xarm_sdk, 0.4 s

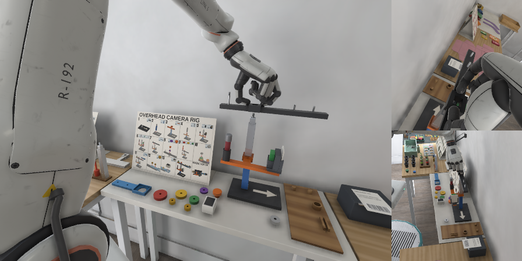R 687 32 368, 19 8 -98, 32 -95 -1, 18, tips 24 40 155, 25 94 157, 9 63 89, -15 60 80, -31 60 72. Camera 74 -211 481, 72 62 -31, 65 -76 1
arm.set_servo_cartesian([686.7, 31.7, 368.2, -179.3, -11.9, 18.7])
arm.set_gripper_position(110)
arm.move_thumb(24.1, 39.5, 154.9)
arm.move_index(24.7, 93.8, 157.3)
arm.move_middle(9.2, 63.2, 88.9)
arm.move_ring(-14.5, 60.3, 79.9)
arm.move_little(-31.2, 59.6, 72.3)

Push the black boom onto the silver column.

arm.set_servo_cartesian([688.2, 33.9, 359.6, -180.1, -12.6, 18.4])
arm.set_gripper_position(16)
arm.move_thumb(25.9, 58.9, 146.6)
arm.move_index(28.1, 73.3, 147.3)
arm.move_middle(9.1, 62.7, 89.5)
arm.move_ring(-14.8, 60.7, 79.8)
arm.move_little(-30.5, 59.2, 72.6)
